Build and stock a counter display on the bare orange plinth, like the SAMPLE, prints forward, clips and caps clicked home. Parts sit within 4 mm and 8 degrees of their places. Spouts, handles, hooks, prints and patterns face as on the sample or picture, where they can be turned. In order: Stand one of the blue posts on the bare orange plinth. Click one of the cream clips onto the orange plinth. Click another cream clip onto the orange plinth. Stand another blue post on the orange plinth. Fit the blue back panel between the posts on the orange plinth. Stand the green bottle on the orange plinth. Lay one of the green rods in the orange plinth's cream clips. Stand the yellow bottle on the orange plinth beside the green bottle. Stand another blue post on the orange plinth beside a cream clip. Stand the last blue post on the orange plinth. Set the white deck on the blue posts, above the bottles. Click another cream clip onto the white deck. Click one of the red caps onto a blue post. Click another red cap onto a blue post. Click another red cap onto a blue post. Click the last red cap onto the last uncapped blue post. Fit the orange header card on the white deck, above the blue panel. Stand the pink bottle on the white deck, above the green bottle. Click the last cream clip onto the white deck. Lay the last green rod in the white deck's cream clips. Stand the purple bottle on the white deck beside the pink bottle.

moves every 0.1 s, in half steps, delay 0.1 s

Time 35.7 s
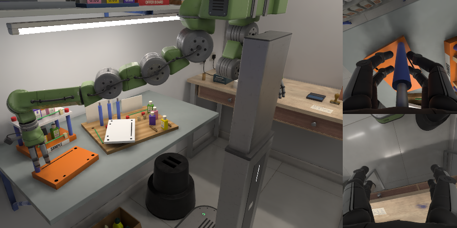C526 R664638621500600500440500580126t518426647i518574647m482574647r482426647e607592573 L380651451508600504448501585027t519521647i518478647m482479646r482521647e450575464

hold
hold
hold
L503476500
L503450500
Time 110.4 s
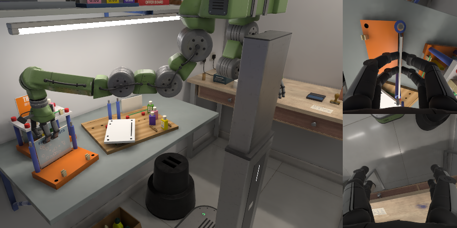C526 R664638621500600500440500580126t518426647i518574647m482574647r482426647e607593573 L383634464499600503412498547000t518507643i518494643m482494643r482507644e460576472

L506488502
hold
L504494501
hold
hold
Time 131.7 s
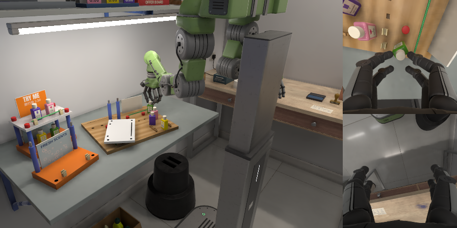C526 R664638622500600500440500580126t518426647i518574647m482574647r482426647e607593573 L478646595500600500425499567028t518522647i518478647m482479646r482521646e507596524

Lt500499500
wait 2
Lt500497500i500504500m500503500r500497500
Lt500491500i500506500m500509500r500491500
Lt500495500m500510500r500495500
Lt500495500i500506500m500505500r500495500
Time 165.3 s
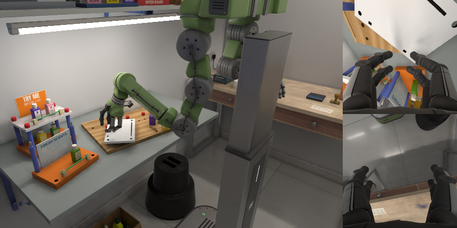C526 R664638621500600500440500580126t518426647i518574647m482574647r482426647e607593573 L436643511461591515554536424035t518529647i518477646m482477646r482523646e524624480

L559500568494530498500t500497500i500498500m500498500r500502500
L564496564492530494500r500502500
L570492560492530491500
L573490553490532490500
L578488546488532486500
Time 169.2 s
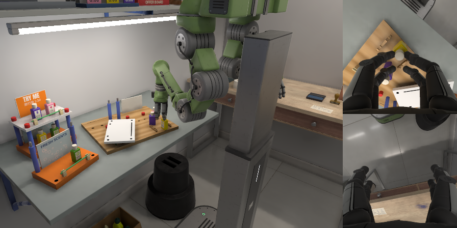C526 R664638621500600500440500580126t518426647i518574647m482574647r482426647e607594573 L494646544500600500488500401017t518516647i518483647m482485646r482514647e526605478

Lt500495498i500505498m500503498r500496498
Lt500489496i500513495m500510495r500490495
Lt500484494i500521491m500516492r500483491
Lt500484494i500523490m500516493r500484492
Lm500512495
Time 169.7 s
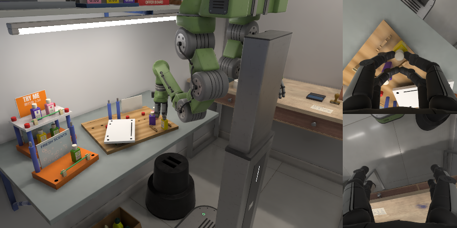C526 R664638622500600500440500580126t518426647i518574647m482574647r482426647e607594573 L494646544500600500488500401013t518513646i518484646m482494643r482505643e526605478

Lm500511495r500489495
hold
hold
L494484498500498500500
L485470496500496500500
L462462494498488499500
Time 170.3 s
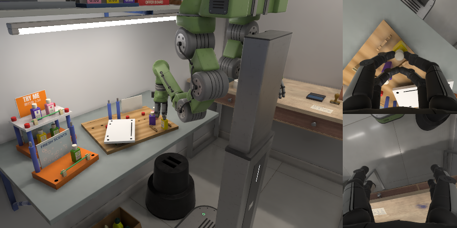C526 R664638622500600500440500580126t518426647i518574647m482574647r482426647e607594573 L493644544500600500489500401013t518513646i518484646m482494643r482505643e526604479

L436462492498480499500
L407464487497470498500
L385468480497462498500
L372472470497456498500
L369476461497454498500
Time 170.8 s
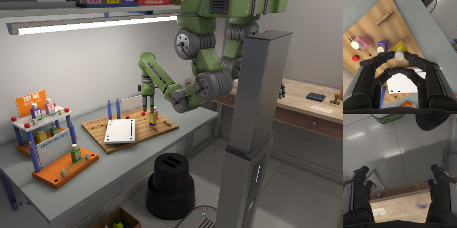C526 R664639622500600500440500580126t518426647i518574647m482574647r482426647e607594573 L471635541503600498514498401013t518513646i518484646m482494643r482505643e516596489

L376478448496452499500
L382478438496450499500
L390478424496448499500
L397478414496448502500
L404478405498448503500
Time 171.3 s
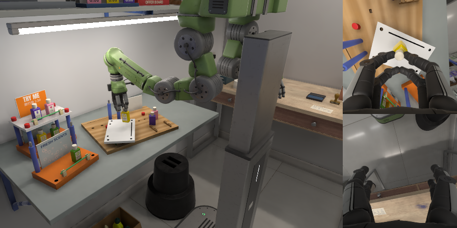C526 R664638622500600500440500580126t518426647i518574647m482574647r482426647e607594573 L439629525508600497556493417013t518513646i518484646m482494643r482505643e498589493

L411478399496448505500
L417478394498448506500
L421478392497448508500
L426478389498448509500
L429480388498448509500
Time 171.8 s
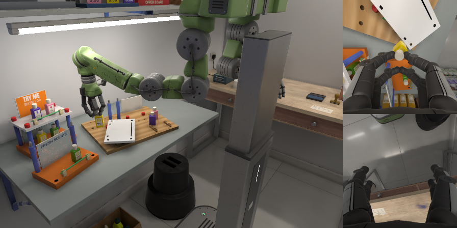C526 R664638621500600500440500580126t518426647i518574647m482574647r482426647e607594573 L416624498505600498588495453013t518513646i518484646m482494643r482505643e483585486

L434484385500448510500
L442490381500448510500
L456502383500448507500
L468514390501450506500
L484530402499456504500
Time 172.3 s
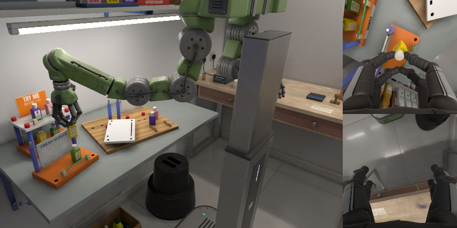C526 R664638621500600500440500580126t518426647i518574647m482574647r482426647e607594573 L401622468500600500600500499013t518513646i518484646m482494643r482505643e472588473

L497542415499462502500
L505556434500470500500
L508564450500478500500
L508564473500488500500
L506552489
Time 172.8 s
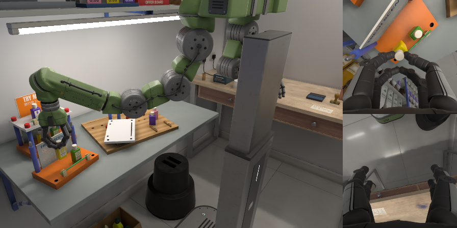C526 R664638621500600500440500580126t518426647i518574647m482574647r482426647e607594573 L400636449500600500596500527013t518513646i518484646m482494643r482505643e471597466

L504530498499498502500
Le509470504
Le507464500
Le506462502
Le506462502
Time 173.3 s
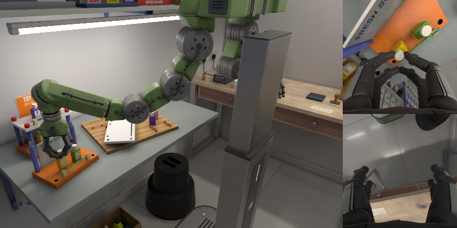C526 R664638621500600500440500580126t518426647i518574647m482574647r482426647e607594573 L400641449499600500596501528013t518513646i518484646m482494643r482505643e472600467

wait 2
L504498501
Le508462503
L503498500
Le506462499
hold
L503502500501500498500
L503508500
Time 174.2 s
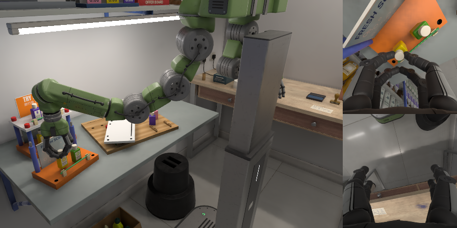C526 R664638621500600500440500580126t518426647i518574647m482574647r482426647e607594573 L400641449499600500596500528013t518513646i518484646m482494643r482505643e473600467

L503514500
L502514501500502500500
L502510501
L503504500
hold
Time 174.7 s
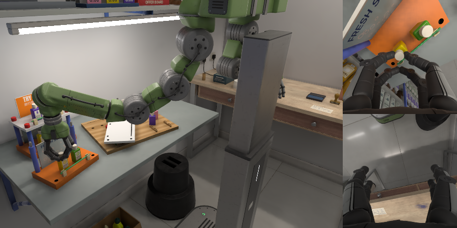C526 R664638621500600500440500580126t518426647i518574647m482574647r482426647e607594573 L401644449500600500596499527013t518513646i518484646m482494643r482505643e473601467

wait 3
Lt500489496i500518493m500508496r500491496
Lt500496499i500506498m500503499r500497499
Lt500501500i500499500m500499500r500501500
Lt500501500m500499500r500501500
Lt500502500i500498500m500498500r500502500
Lt500502500i500498500m500498500r500502500
Lt500506500i500495500m500493501r500508501
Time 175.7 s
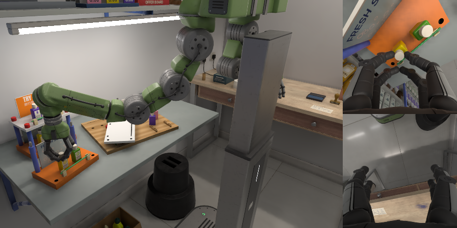C526 R664638621500600500440500580126t518426647i518574647m482574647r482426647e607594573 L401645449500600501596499528018t518516647i518481647m482492643r482507643e473601467

Lm500491502r500510502
Li500498500m500490503r500510503
Lm500493502r500508502
Li500501500m500495501
hold
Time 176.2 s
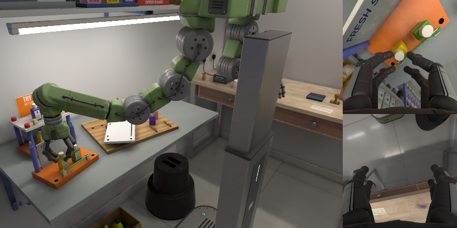C526 R664638621500600500440500580126t518426647i518574647m482574647r482426647e607594573 L401645449500600500596499527027t518521647i518478647m482481646r482519646e473601467

hold
L501478498t500503500i500497500m500496501r500504501
L502458501
L506452509500508500500m500497500r500503500
L511456521500520500500i500499500
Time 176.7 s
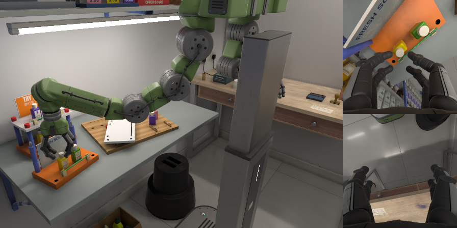C526 R664638621500600500440500580126t518426647i518574647m482574647r482426647e607594573 L401638450500600500597500525032t518524647i518476647m482476647r482524647e472598467

L518458546500540500500
L526460572500562500500
L533466595500582500500
L541470611500596500500
L542476620500602500500
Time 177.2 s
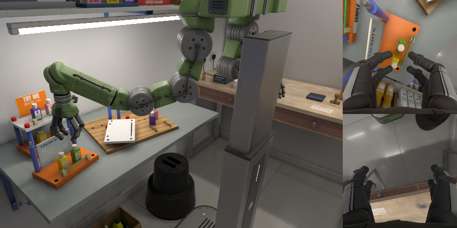C526 R664638621500600500440500580126t518426647i518574647m482574647r482426647e607594573 L408628470499600500594501465033t518524647i518475647m482476646r482524646e480594476

L538482622500604500500
L535486622501604498500
L534488621501604498500
L534490621501604498500
L532490623500604500500
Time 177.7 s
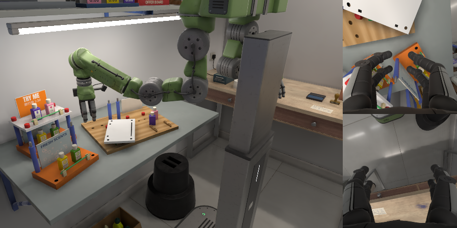C526 R664638621500600500440500580126t518426647i518574647m482574647r482426647e607594573 L417624503499600500525500403033t518524647i518475647m482476646r482524646e488589488

L531490621500602500500
L531492621501602498500
L531494621501602498500
L531494621500602500500
L529496620502602501500
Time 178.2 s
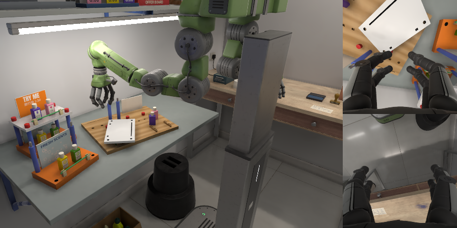C526 R664638622500600500440500580126t518426647i518574647m482574647r482426647e607594573 L425623536500600499436499423033t518524647i518475647m482476646r482524646e489583500

L529498620503604500500
L529500617501600498500
L528504609501592498500
L522510587503574500500
L514516561503554500500
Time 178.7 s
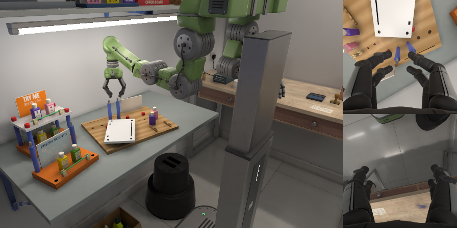C526 R664639622500600500440500580126t518426647i518574647m482574647r482426647e607594573 L433624566501600499400501498033t518524647i518475647m482476646r482524646e487578515

L507528530502528501500
L502538507502510501500
L501546498
L498544496
L499530494502500501500
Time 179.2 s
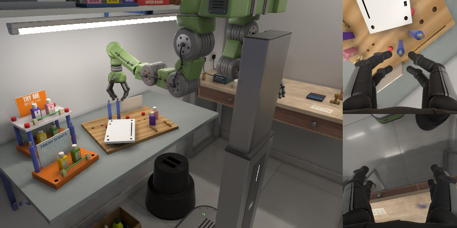C526 R664638621500600500440500580126t518426647i518574647m482574647r482426647e607594573 L434634571500600499401501512033t518524647i518475647m482476646r482524646e487582517

L500510497
hold
hold
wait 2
L499498494
L498498493
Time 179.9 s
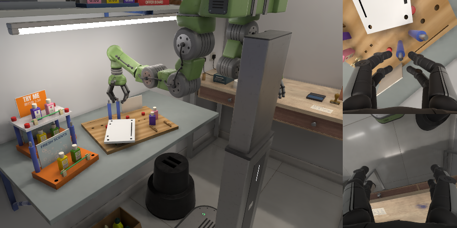C526 R664638622500600500440500580126t518426647i518574647m482574647r482426647e607594573 L434635571500600500401500512033t518524647i518475647m482476646r482524646e488584517

hold
hold
hold
L502520497t500498499i500503499m500501500r500498500
L502542497t500493498i500509497m500508498r500492498
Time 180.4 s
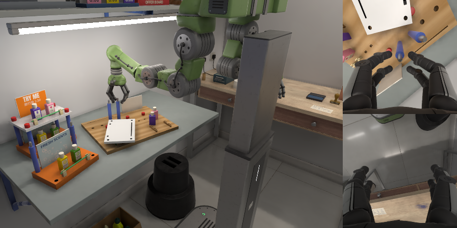C526 R664638622500600500440500580126t518426647i518574647m482574647r482426647e607594573 L433637570500600500401500512032t518524647i518476647m482476646r482524646e488584517

L501556498t500498500i500502500m500501500r500498500
L500558497t500495499i500507498m500507498r500493498
L500558497t500502501i500497501m500498501r500502501
L500548497503500500500i500498501
L501528498
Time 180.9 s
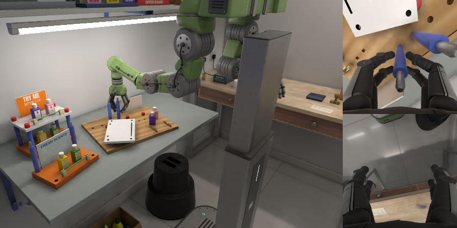C526 R664638622500600500440500580126t518426647i518574647m482574647r482426647e607594573 L433652570500600500401500512024t518521646i518480646m482480646r482520646e488591516

hold
Lr500501500
L501498496
hold
Lt500497500i500503500m500502500r500497500
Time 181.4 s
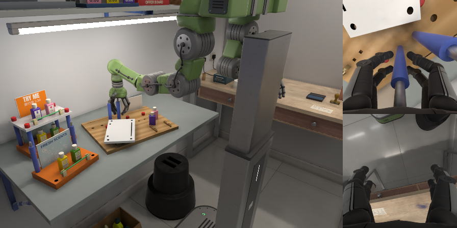C526 R664638622500600500440500580126t518426647i518574647m482574647r482426647e607594573 L433653570500600500401500512027t518522647i518479647m482478646r482521646e488592516

Lt500492500i500508500m500508500r500492500
Lt500498499i500504499m500503499r500497499
Lt500489496i500516494m500516494r500485494
Lt500499500i500501500m500503500r500497500
Lt500502501i500498501
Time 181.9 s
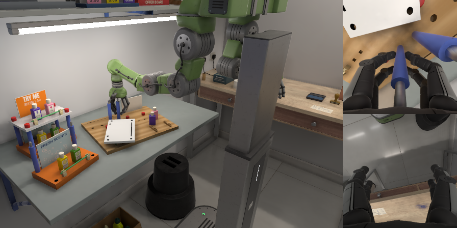C526 R664638622500600500440500580126t518426647i518574647m482574647r482426647e607594573 L433653570500600500401500512015t518516646i518485646m482490643r482510643e488592516

Lm500498503r500502503
Lt500493498i500510497m500506498r500494498
Lt500482492i500525488m500522489r500478489
Lt500473487i500536479m500532480r500467480
Lt500475487i500535479
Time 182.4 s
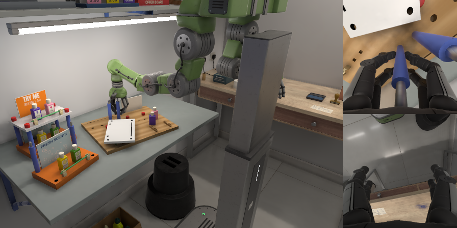C526 R664638622500600500440500580126t518426647i518574647m482574647r482426647e607594573 L433653570500600500401500512012t518515646i518486646m482495643r482505643e488592516

Li500534480m500525484r500475484
Li500534481m500524485r500476485
Lt500477489i500533482m500524486r500477486
Lm500523486
L500496497t500478489i500532483m500523487
L500476497r500478487
L501452496i500531483m500522487
L507428490500494500500r500479487
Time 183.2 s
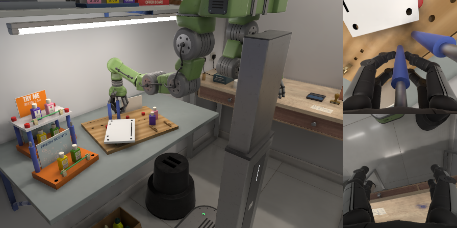C526 R664638622500600500440500580126t518426647i518574647m482574647r482426647e607594573 L433648570500600501401500512012t518514646i518486646m482495643r482505643e488590516

L514414485500488500500t500479490m500521488r500479488
L521420476498478499500
L525434461498468499500i500530484
L521450443498460499500
L511464426498454499500t500480490r500480488
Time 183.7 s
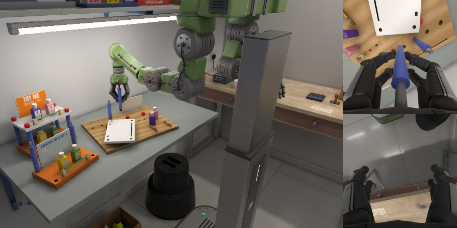C526 R664639622500600500440500580126t518426647i518574647m482574647r482426647e607594573 L438629562499600501401500489012t518514646i518486646m482495643r482505643e493585510

L495476404500448497500
L483484387500444497500m500520488
L473492374498444499500
L464500369497446498500
L459504369497446498500
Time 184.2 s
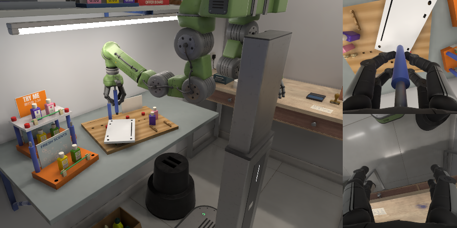C526 R664638621500600500440500580126t518426647i518574647m482574647r482426647e607594573 L433625534500600501417501444012t518514646i518486646m482495643r482505643e497587496

L458506370498448499500e496502459
L458506370498448499500e492500461
L459506369498448499500e486500462
L461506370497450500500
L461506370497450500500
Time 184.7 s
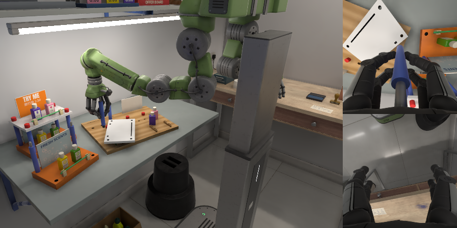C526 R664638621500600500440500580126t518426647i518574647m482574647r482426647e607594573 L422627500501600501452501412012t518514646i518486646m482495643r482505643e494587486

L461508370498446499500e473494462
L461508370498446499500e466494459
L458510373497446500500e463496459
Re500500500 L456512373497444500500e455502456
L450514377497444500500
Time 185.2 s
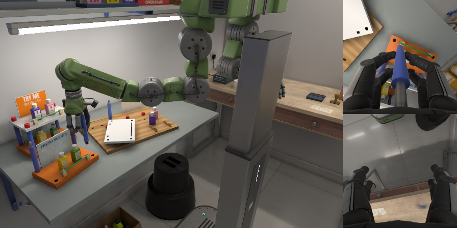C526 R664638621500600500440500580126t518426647i518574647m482574647r482426647e607594573 L411629466502600501500501400012t518514646i518486646m482495643r482505643e484587475

L446518379498444503500
L443524386498446503500
L444532395498448503500
L454536415498458503500
L468538440498470503500
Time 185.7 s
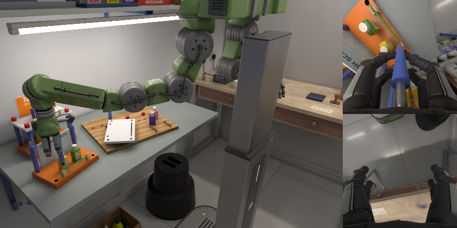C526 R664638621500600500440500580126t518426647i518574647m482574647r482426647e607594573 L397637438501600501545500411012t518514646i518486646m482495643r482505643e469586461

L483540467498482503500
L493538490
L500524500
L502506501500500503500
hold
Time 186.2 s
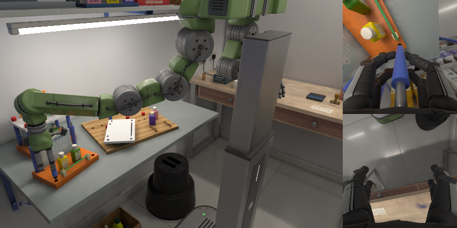C526 R664638621500600500440500580126t518426647i518574647m482574647r482426647e607594573 L394645433500600500552500415012t518514646i518486646m482495643r482505643e467588459

hold
hold
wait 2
L503498502
hold
L503498502
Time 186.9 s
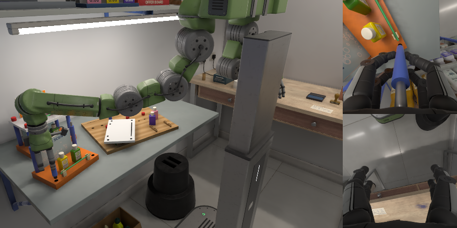C526 R664638621500600500440500580126t518426647i518574647m482574647r482426647e607594573 L394645434499600500552501415012t518514646i518486646m482495643r482505643e467589459

hold
hold
L503504500497500500500
L503510500
L502512501
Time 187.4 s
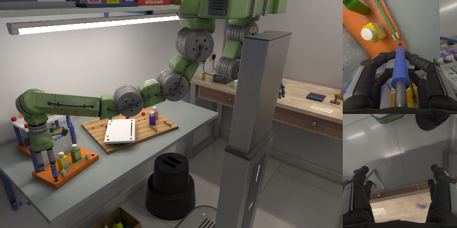C526 R664638621500600500440500580126t518426647i518574647m482574647r482426647e607594573 L395646434499600499552500415012t518514646i518486646m482495643r482505643e468589459

L500510500
L501510498
L503510500
L504510501
L506512502501500498500
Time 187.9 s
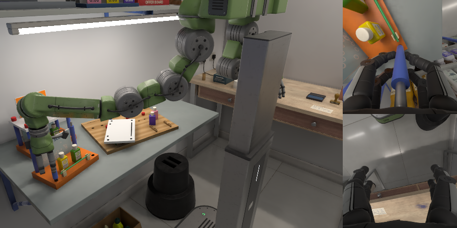C526 R664638621500600500440500580126t518426647i518574647m482574647r482426647e607594573 L394648434499600499552500415012t518514646i518486646m482495643r482505643e467590459

hold
L504510501
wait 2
L504514501501500498500t500484493i499524489m500516491r500484491
L507522500502500497500t500495498i500509497m500506497r500494497
L509528502t500501500i500499500m500499500r500501500
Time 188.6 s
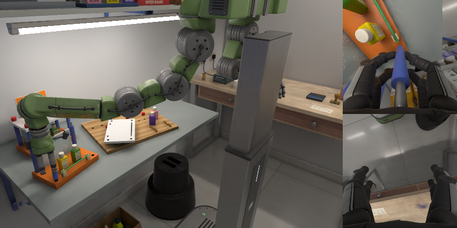C526 R664638621500600500440500580126t518426647i518574647m482574647r482426647e607594573 L395649434500600500552500415012t518514646i518486646m482495643r482505643e467590459

L509536502501500496500t500501500i500499500m500499500r500501500
L509542502t500502500i500499500m500498500r500501500
L509544502501500496500t500502500i500499500m500498500r500502500
L509544502t500506500i500495500m500492501r500508501
L509544502501500496500i500493500m500489502r500512502
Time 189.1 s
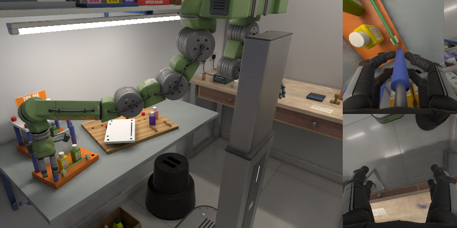C526 R665639622500600500440500580126t518426647i518574647m482574647r482426647e607594573 L395652434502600500552500415018t518518646i518483646m482491643r482508643e466590459

L509544502i500495500m500489502r500512502
L507542500m500492502r500508502
L503532500500500500500r500505501
L500520497498500503500m500497501r500503501
L495510496t501500501
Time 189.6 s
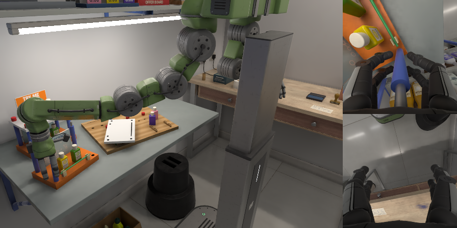C526 R665639622500600500440500580126t518426647i518574647m482574647r482426647e607594573 L396652434502600501552500415028t518522646i518478646m482479646r482521646e466590459

L495502496498500503500
L497496498499500504500
L498494499
L501494498499500502500
hold
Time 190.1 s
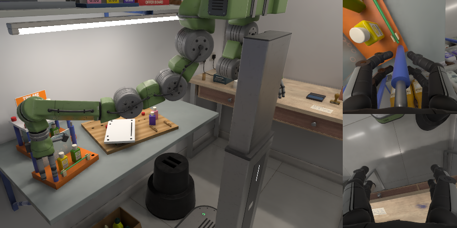C526 R664638621500600500440500580126t518426647i518574647m482574647r482426647e607594573 L394651434500600500552500415028t519522647i518478646m482478646r482522646e467591459

hold
hold
L500478500t500502499i500498500m500497500r500503500
L500452500
L502420501t500502500r500502500
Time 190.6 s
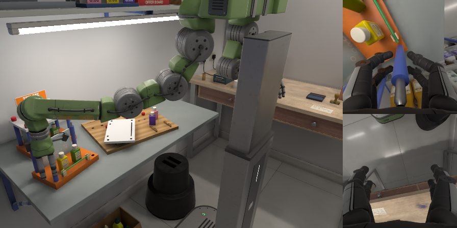C526 R664638621500600500440500580126t518426647i518574647m482574647r482426647e607594573 L394648433499600499552500415030t519523646i518477646m482477646r482523646e467589459

L503400500
L503400500
L503414502
L504434511501504498500
L505452526501508498500
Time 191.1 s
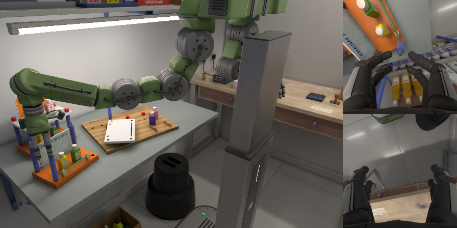C526 R664638621500600500440500580126t518426647i518574647m482574647r482426647e607594573 L394625434499600499552500415033t519525647i518476646m482475646r482524646e465579459

L510464556500514497500
L516468582500522497500
Re500502500 L520474606501528498500e524480551
L524478621501532498500
L527486626501534498500
